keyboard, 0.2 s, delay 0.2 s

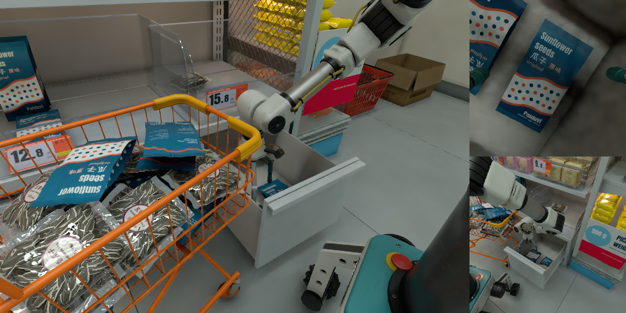R 74 610 671, 3 100 1, -82 3 -57, 157, tips 0 -85 200, 74 43 200, -74 43 200. Base. Camera 835, 3 58 81, 100 -5 0

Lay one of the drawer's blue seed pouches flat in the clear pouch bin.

> f3 x1
